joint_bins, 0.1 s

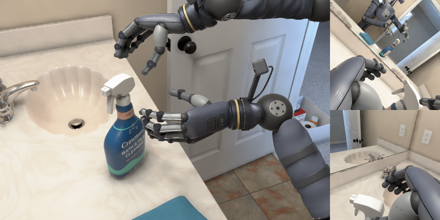R joints 85 1 -74 60 -144 55 -93, 744 122 298, 32 51 -80, 95 -21 24, 57, tips 15 11 124, 21 83 125, 4 83 125, -12 84 122, -27 86 110. L joints 23 8 -26 109 -47 -67 137, 651 181 249, 97 -22 -9, -22 -98 0, 81, tips 15 1 125, 21 -95 125, 4 -95 125, -12 -96 122, -28 -97 106. Torso joints 810. Camera 415 702 663, 32 -73 -60, -92 -40 0

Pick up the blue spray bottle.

126 125 127 123 126 125 129 132 128 131 128 128 125 128 128 124 128 128 124 128 128 125 128 128 128 128 128 128 128 128 216 128 128 128 128 128 128 128 128 128 128 128 128 128 128 128 128
